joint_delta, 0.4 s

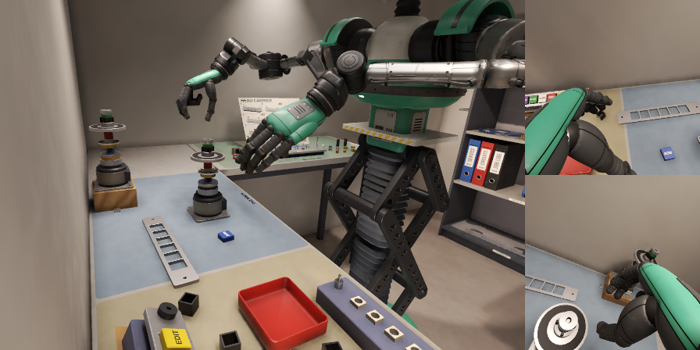R joints 66 61 -65 113 46 -68 66, 538 -214 284, 12 15 -98, 98 -18 9, 42, tips 15 18 125, 23 75 125, 6 75 125, -10 40 66, -22 39 60. L joints 69 62 -78 119 -137 54 -87, 506 135 252, 13 -46 -88, -97 -26 0, 96, tips 15 12 123, 21 -106 124, 4 -106 125, -13 -107 122, -28 -104 102. Torso joints 349. Base. Camera 798 660 408, -46 -83 -31, -88 47 5

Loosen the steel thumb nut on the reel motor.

R580417472476564391395501t500500500m500500500r500500500l500500500 L501500500501501501500500 B500500500
